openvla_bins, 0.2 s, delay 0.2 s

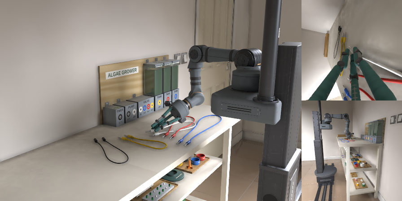R 21 141 1629, -77 54 -34, -25 22 94, 16. Base. Camera 1414, -1 -97 -24

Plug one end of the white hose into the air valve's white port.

128 113 151 129 159 136 0 128 128 128
